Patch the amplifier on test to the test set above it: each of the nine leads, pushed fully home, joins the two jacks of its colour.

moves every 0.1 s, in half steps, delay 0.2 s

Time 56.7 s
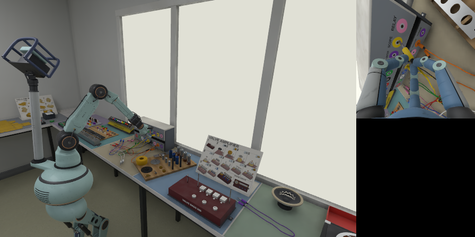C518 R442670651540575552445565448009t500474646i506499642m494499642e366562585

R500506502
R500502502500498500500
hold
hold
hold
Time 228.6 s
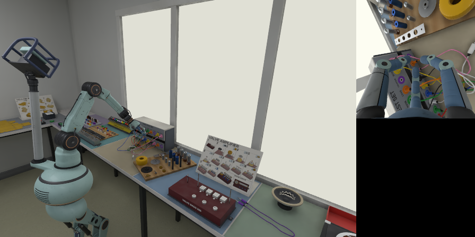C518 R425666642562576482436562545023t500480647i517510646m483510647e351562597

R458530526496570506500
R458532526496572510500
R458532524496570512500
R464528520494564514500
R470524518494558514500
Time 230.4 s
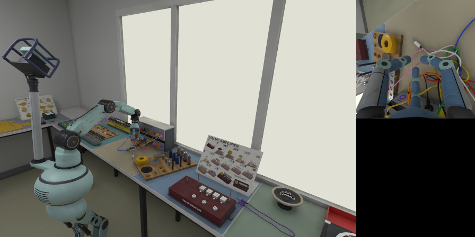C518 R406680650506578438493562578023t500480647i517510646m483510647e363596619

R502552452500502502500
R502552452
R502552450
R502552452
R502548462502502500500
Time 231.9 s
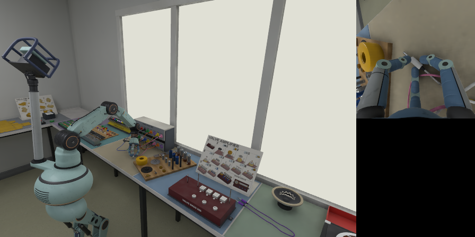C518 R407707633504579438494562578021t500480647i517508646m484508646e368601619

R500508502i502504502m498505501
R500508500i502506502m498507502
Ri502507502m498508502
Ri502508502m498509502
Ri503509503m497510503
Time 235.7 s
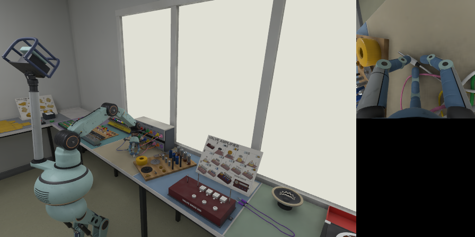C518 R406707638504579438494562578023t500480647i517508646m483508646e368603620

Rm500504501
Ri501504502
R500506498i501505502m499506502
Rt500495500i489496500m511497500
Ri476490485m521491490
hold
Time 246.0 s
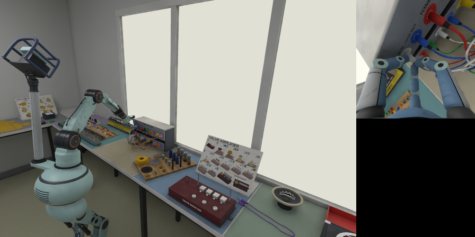C518 R390671713543579543452561437011t500475646i507503642m492502643e343576615

R498492496i507504503m493505502
R496478490i499499500m500499500
R492464478500498498500m503497499
R498448458502492496500i497498499m503497499
R507434438504488494500
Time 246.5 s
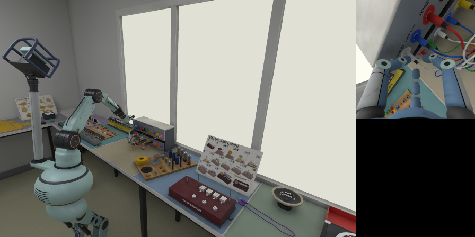C518 R389668711544579543452561437028t500480646i520512647m480512647e341572612

R525428416506482490500
R535430400506478488500
R543438388506478488500
R543452386504480490500
R541470390502484492500
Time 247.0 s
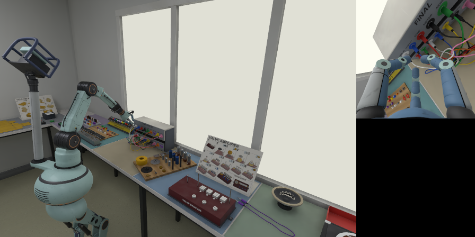C518 R395648687542572555470569434025t500480646i518510647m482510646e340553588

R539484398500488494500
R541494396500490496500
R545500386500490496500
R549502374498490496500
R551502370498492498500
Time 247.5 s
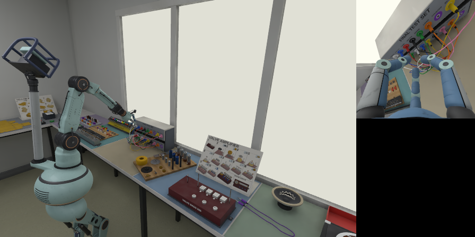C518 R407643657539568562483571432025t500480646i518510647m482510646e337545569

R553502369498496500500
R551502374498496502500
R551502374496496502500
R553500371496498504500
R555500371498498504500
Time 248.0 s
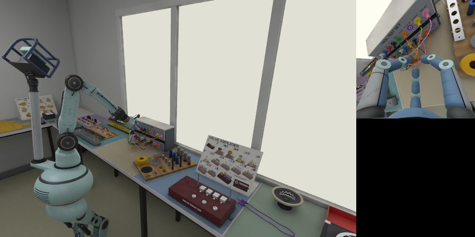C518 R419644626536569563487571430025t500480646i518510647m482510646e337543561

R555500371498496506500
R557502369496496508500
R557502371496494508500
R557500369498490508500
R557500371498486508500
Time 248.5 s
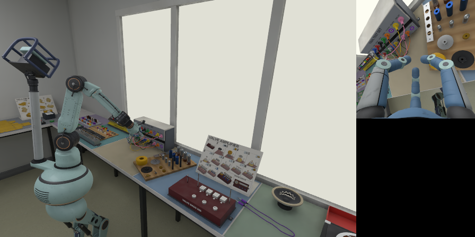C518 R433644590529572563486568428025t500480646i518510647m482510646e349545555

R557502371496484508500
R557502371494482508500
R557500369490478508500
R555500373488476506500
R553502377486474506500
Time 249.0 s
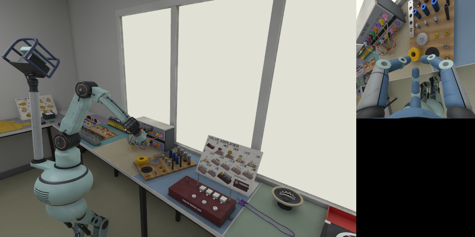C518 R448644555514576564492565424025t500480646i518510647m482510646e371555539

R549502388486476504500
R541502410486480504500
R527500440488486502500
R516500466492492500500
R506500488
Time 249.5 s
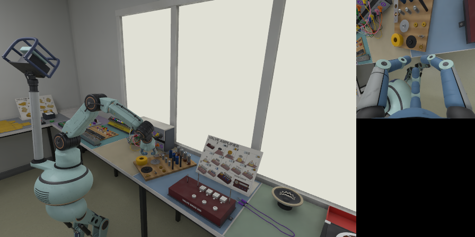C518 R460644523496584554507554416025t500480646i518510647m482510646e387570525

R502500498
hold
hold
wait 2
B499498501
B497495502
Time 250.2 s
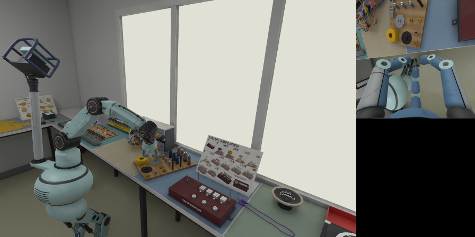C518 R461644522495585553508553416025t500480646i518510647m482510646e387571524

B495491504
B493488506
B492484509
B490480510
B488477512
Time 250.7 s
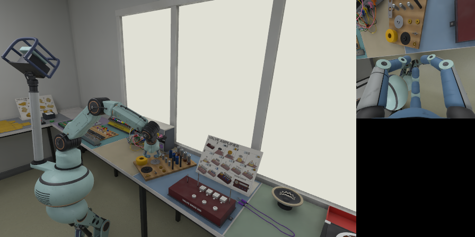C518 R465644520495585553510553416025t500480646i518510647m482510646e392571521

B486474513
B485472514
B483469515
B482467517
B482465518
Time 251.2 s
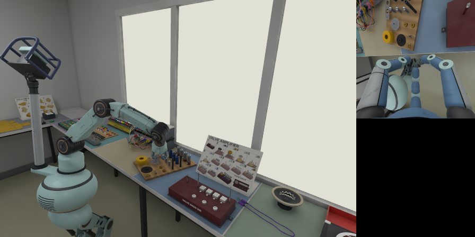C518 R477644515492585552514553416025t500480646i518510647m482510646e404571513

B481464519
B480463519
B480462519
B479460520
B479460520
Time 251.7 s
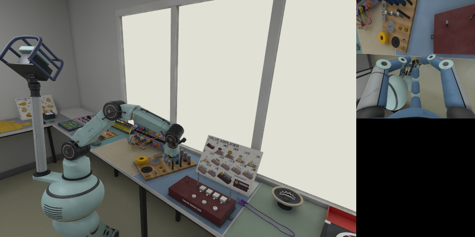C518 R495644509488585552520553418025t500480646i518510647m482510646e422571502

B480461520
B480462519
B480463519
B481465518
R500500500 B482466517
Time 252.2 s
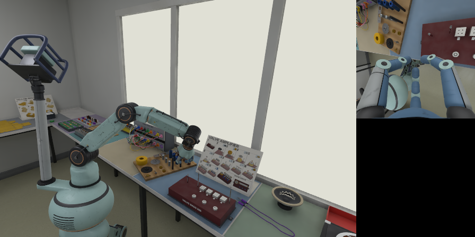C518 R514644505484585551526553419025t500480646i518510647m482510646e441571492

B483468516
B485470515
B486473514
B487476512
B489479511
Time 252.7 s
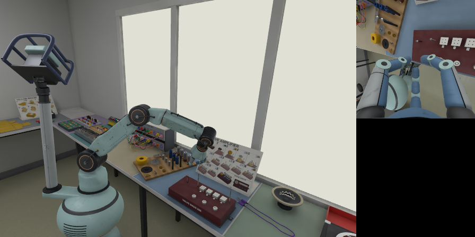C518 R529644502481585550530553421025t500480646i518510647m482510646e458571485

B491483509
B492486507
B494490505
B496493504
hold
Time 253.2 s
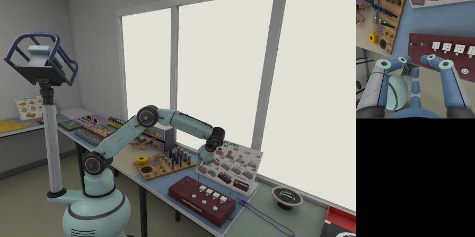C518 R537644501480585549533553422025t500480646i518510647m482510646e467571481

B498498501
B495495503
B489490507
B484485510
B479480513
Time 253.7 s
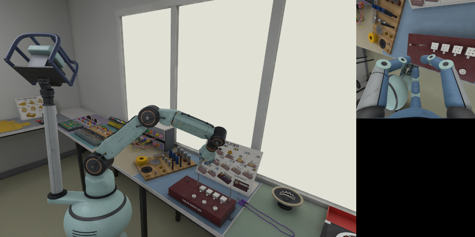C518 R539644501479585549534553422025t500480646i518510647m482510646e469571480

B474476515
B471473517
B468470520
B465468522
B463466523
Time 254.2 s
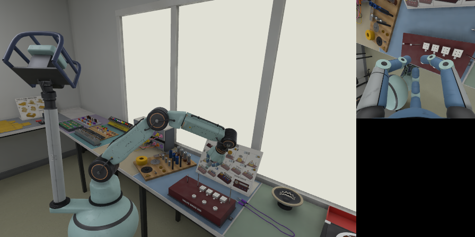C518 R551644494476585547539553425025t500480646i518510647m482510646e482571469

B462464524
B460462525
B459461525
B459461525
B460462525
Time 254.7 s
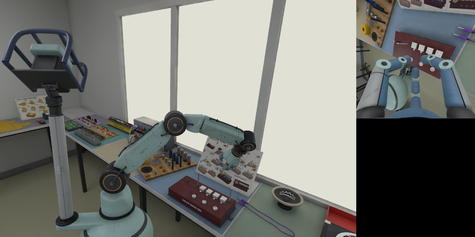C518 R570644486472585545546553428025t500480646i518510647m482510646e503571455

B462464524
B463465523
B465467521
B468470519
B471473518
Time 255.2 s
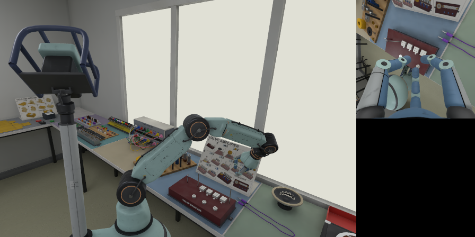C518 R588644480468585542552553433025t500480646i518510647m482510646e524571443

B475477516
B479481513
B484485510
B489489507
B493494504
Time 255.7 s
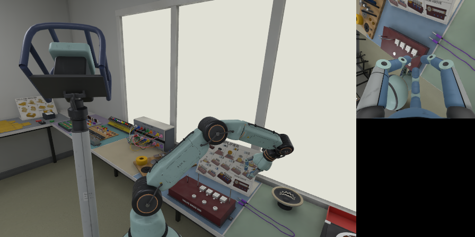C518 R600644477465585541555553436025t500480646i518510647m482510646e538571437

hold
hold
hold
hold
hold
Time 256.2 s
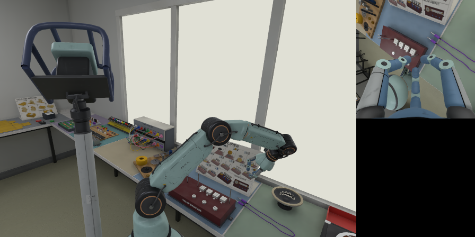C518 R601644477465585540556553436025t500480646i518510647m482510646e540571436

hold
hold
R506516504500500502500
R514540506502500504500
R526572510502500506500
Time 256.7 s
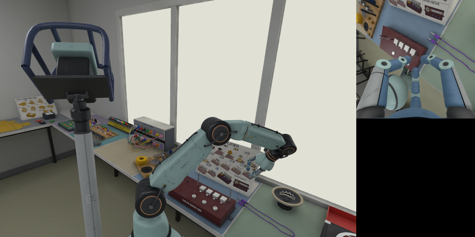C518 R602646477465584540555554436025t500480646i518510647m482510646e541572436

R536598516504502508500
R542620520506502508500
R544632522506502506500
R542628520506500502500
R538612518506500500500
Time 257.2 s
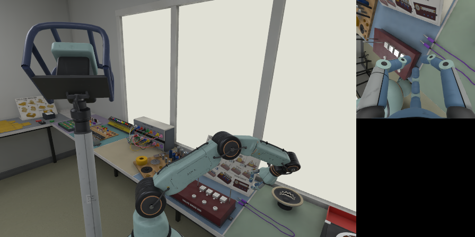C518 R611672481459580544551559438025t500480646i518510647m482510646e556594438

R528580512506502498500
R516548508
R508522504
R504510502
hold
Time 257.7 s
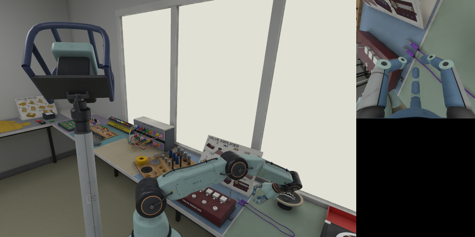C518 R617691485460579547551562440025t500480646i518510647m482510646e563612439

hold
hold
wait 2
R494508506
R486518516
R478532528
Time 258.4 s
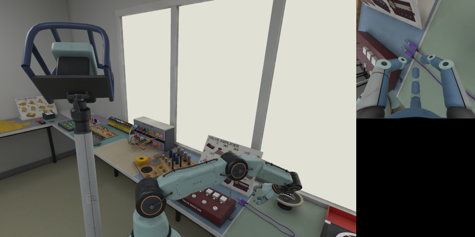C518 R617691485460579547551561440025t500480646i518510647m482510646e563613439

R472540534
R472542530
R478538524
R486534516
R494528508
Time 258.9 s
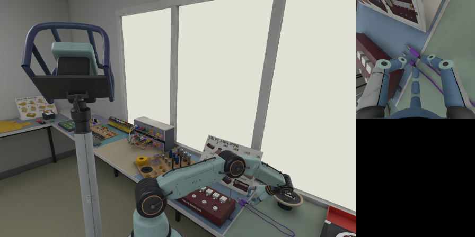C518 R611701492460579547551562440025t500480646i518510647m482510646e561613444

R498524502
R500520500
R500512500m501500500
R500512502
R498512502m501503501
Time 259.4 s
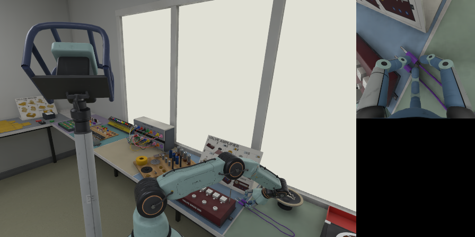C518 R610707493460579547551561440023t500480646i517508646m482508646e561616445

Ri500504502
Ri501506502m500506502
hold
Rt500495500i489497500m511497500
Ri479491490m521491490
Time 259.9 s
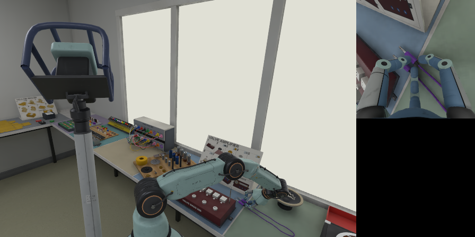C518 R610707493460579547551561440020t500480646i516506645m484506645e562616445

Ri481492490m519492490
Ri488497494m513497494
Ri489501495m512500495
Ri489501496
hold
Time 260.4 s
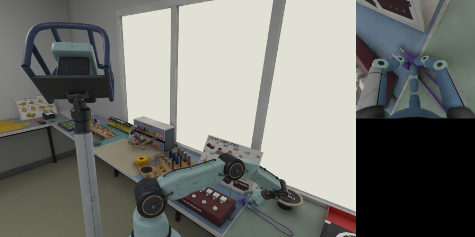C518 R610708494460579547551561440012t500475646i509501643m491501644e562617445

hold
hold
hold
R500496500
R500488500
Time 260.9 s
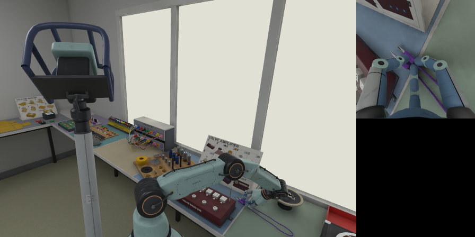C518 R610708494460579547551562440012t500475646i509501644m491501644e562617445

R500476500500502500500
R500460500500506500500
R500438500500510502500
R500416502498512504500
R498394502498514504500
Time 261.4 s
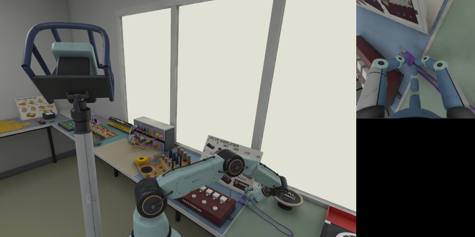C518 R610697494462579549547562437012t500475646i509501644m491501644e560609445

R494378504498516502500
R492368504500518498500
R492362506502518496500
R494362506502516496500
R494362506502516494500
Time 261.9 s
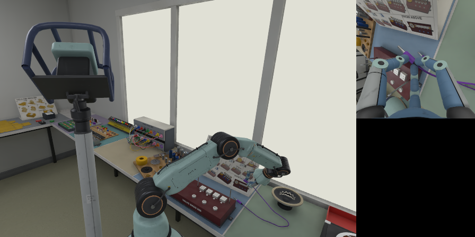C518 R608667495470579554538561431012t500475646i509501644m491501644e549585442

R494364506504516492500
R492364506506514492500
R494364506506514490500
R494364506508514490500
R492362506508514488500
